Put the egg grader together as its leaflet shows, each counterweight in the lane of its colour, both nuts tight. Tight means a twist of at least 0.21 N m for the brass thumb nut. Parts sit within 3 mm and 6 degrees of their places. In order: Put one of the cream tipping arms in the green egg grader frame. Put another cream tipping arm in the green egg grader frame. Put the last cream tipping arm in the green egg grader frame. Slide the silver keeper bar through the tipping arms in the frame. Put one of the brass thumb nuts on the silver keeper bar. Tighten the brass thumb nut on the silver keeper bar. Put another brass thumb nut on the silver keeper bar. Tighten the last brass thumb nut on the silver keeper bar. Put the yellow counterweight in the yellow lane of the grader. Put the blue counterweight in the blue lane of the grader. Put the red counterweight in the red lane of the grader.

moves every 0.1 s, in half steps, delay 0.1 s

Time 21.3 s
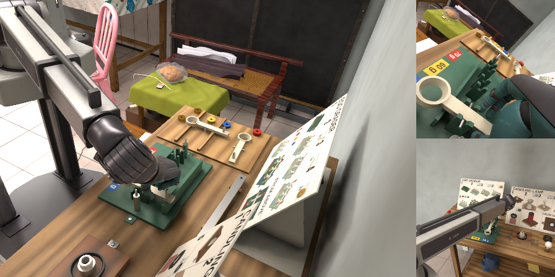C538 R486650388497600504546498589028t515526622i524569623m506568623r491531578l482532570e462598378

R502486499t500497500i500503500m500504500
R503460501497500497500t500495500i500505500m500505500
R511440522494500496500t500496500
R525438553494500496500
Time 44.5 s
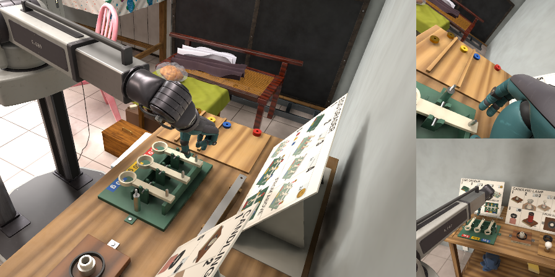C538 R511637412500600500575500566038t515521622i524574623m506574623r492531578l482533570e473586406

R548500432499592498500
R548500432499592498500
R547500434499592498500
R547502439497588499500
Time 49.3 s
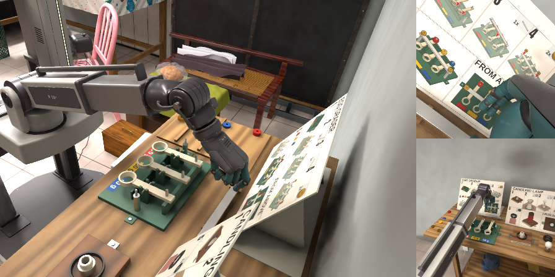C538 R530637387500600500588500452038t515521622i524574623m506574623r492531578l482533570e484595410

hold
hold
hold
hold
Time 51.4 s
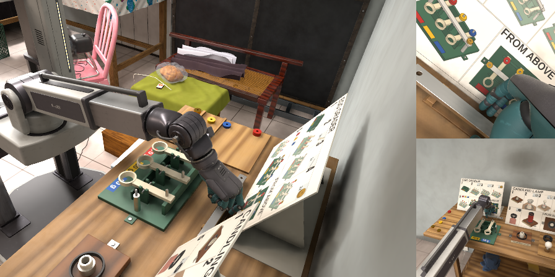C538 R530659387500600500588500453038t515521622i524574623m506574623r492531578l482533570e484614410

hold
Rt500503500i500497500m500498500
Rt500506500i500493500m500495500
Rt500506500
Rt500505500i500493500m500495500
Rt500505500i500493500m500495500
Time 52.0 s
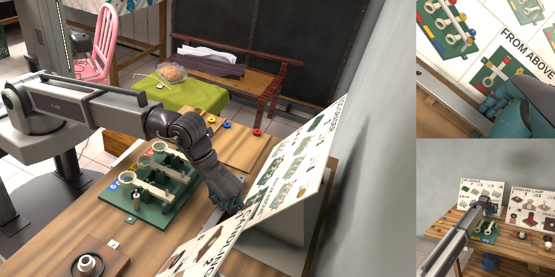C538 R530659387500600500588500453028t515526622i524568623m506570623r492531578l482533570e484614410

Rt500504500i500493499m500495500
Rt500505500i500496500m500495500
Rt500500499i500499500m500495500
Rm500495500
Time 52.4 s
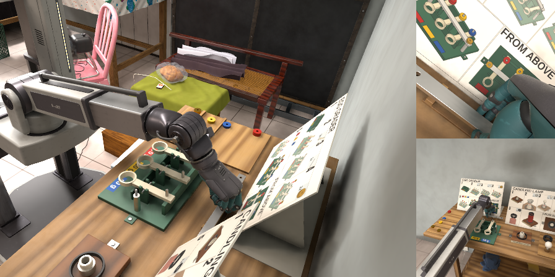C538 R530659386500600500588500453020t515529623i524563623m506564623r492531578l482533570e484614410

Rt500506498i499497499m500498499r500500499
Rt501515496i499494499m500496498r500499497l501499498
Rt502521493i499491498m500493496r500499496l501499496
R500496500t502520493m500492496r500499496l502499496
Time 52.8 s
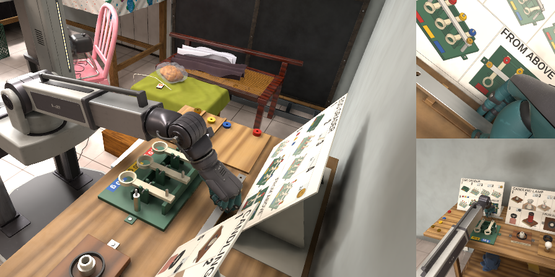C538 R530659387500600500588500453018t515530622i524563623m506563623r492531577l482532569e484614410

R502478499i498490498m500490496r500499496l502499496
R501456497r500499496l502500496
R499438498m499491496r500499496l501499496
R496428500r500499496l501499496
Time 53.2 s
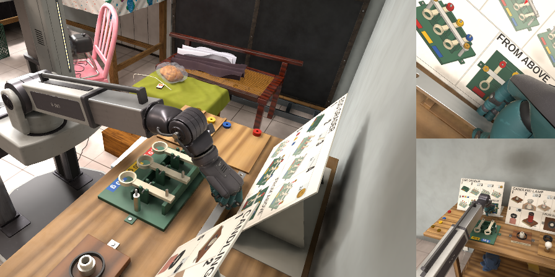C538 R530653386500600500588500453017t515530622i523562623m507563623r492529573l484531563e484608410

R485420506r500499496l500499496
R467422515r500499496
R433446532503498501500r500499496
R403474549r500500496l500501499
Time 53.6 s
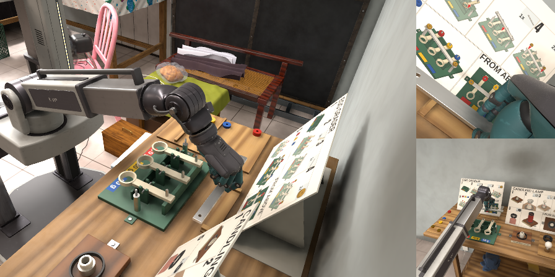C538 R526637389500600500588500453017t515530622i523562623m506562622r492528568l484530559e477595413

R387492557501498502500
R383498558501496502500
R386502555r500500497l500500499
R397504551
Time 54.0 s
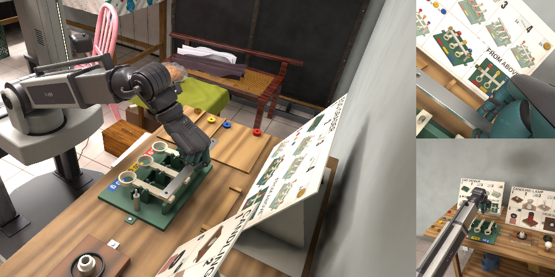C538 R502635401500600500589500455017t515530622i523562623m506562622r492528566l483531557e455596425

R428510535501498502500
R460516518
R485514506
hold
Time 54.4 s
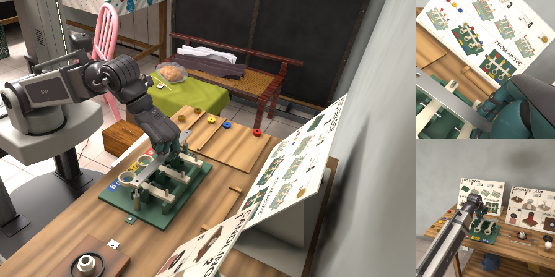C538 R489637407500600500590500456017t515530622i523562623m506562622r492528564l483531556e445599430

hold
hold
R501510497504500499500
R500518496506502498500
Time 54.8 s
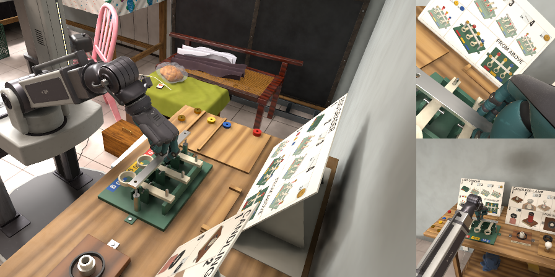C538 R489638407500600500590501456017t515530622i523562623m506562622r492528564l483531556e445599429

R500520496
R500514496
R501512497
R501512497
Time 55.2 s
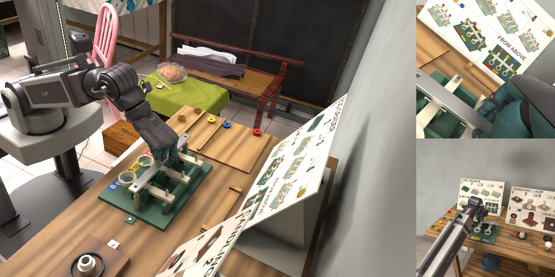C538 R489641407500600503589501455017t515530622i523562623m506562622r492528564l483531556e445602429

hold
hold
hold
R499508498502500499500
